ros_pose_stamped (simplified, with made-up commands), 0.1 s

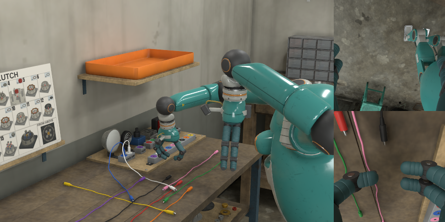R 530 -203 72, -5 -18 -98, 95 -30 0, 26, tips 0 -22 129, 12 21 130, -12 21 131. L 230 367 327, 0 0 -100, 0 -100 0, 126, tips 0 75 145, 12 -74 147, -12 -74 147. Base. Camera 111 1510 752, 24 -93 -26, -97 -25 0
right_pose: {position: {x: 0.5302, y: -0.2029, z: 0.0720}, orientation: {x: 0.804, y: 0.588, z: -0.076, w: 0.058}}
right_gripper: {position: 0.0261}
right_thumb: {thumb_x: 0.0000, thumb_y: -0.0221, thumb_z: 0.1295}
right_index: {index_x: 0.0115, index_y: 0.0212, index_z: 0.1303}
right_middle: {middle_x: -0.0115, middle_y: 0.0212, middle_z: 0.1305}
left_pose: {position: {x: 0.2300, y: 0.3673, z: 0.3268}, orientation: {x: -1.000, y: 0.000, z: -0.002, w: 0.002}}
left_gripper: {position: 0.1261}
left_thumb: {thumb_x: 0.0000, thumb_y: 0.0751, thumb_z: 0.1454}
left_index: {index_x: 0.0115, index_y: -0.0740, index_z: 0.1466}
left_middle: {middle_x: -0.0115, middle_y: -0.0740, middle_z: 0.1466}
base: {forward: 0.0000, left: 0.0000, turn_left: 0.000}

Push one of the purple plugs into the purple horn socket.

right_pose: {position: {x: 0.5322, y: -0.2001, z: 0.0713}, orientation: {x: 0.803, y: 0.588, z: -0.078, w: 0.059}}
right_thumb: {thumb_x: 0.0000, thumb_y: -0.0220, thumb_z: 0.1295}
right_index: {index_x: 0.0115, index_y: 0.0210, index_z: 0.1303}
right_middle: {middle_x: -0.0115, middle_y: 0.0218, middle_z: 0.1305}
left_pose: {position: {x: 0.2326, y: 0.3703, z: 0.3252}, orientation: {x: -1.000, y: 0.000, z: 0.000, w: 0.000}}
base: {forward: 0.0189, left: 0.0236, turn_left: -0.002}
